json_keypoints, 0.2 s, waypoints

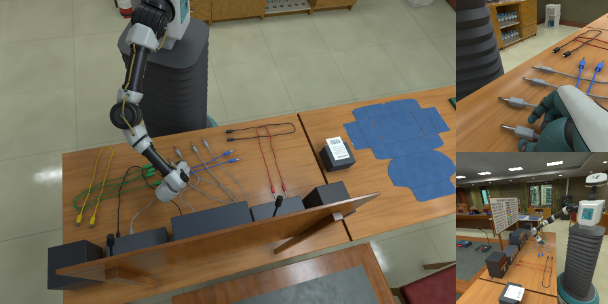R 162 -474 24, -49 37 -79, 59 81 1, 15, tips 15 26 125, 15 68 126, 6 43 74, -10 40 66, -22 39 60. Base. Camera 441 -945 1231, -5 45 -89, 96 27 8
{"arm": {"points": [221.0, -518.3, 118.3, 151.6, -488.1, 23.6, 172.0, -460.2, 23.9], "thumb": [15.3, 25.9, 124.6], "index": [15.0, 67.5, 125.8], "middle": [6.2, 43.4, 73.9], "ring": [-9.8, 40.3, 66.3], "little": [-21.5, 38.8, 59.8]}, "base": [0.0, 0.0, 0.000]}

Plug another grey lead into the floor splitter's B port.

{"arm": {"points": [220.8, -517.0, 108.4, 151.2, -487.4, 13.7, 171.6, -459.6, 13.7], "thumb": [15.2, 26.0, 124.6], "index": [14.8, 67.1, 125.8], "middle": [6.1, 43.5, 74.2], "ring": [-9.9, 40.3, 65.4], "little": [-21.3, 38.7, 59.7]}, "base": [0.0, 0.0, 0.001]}
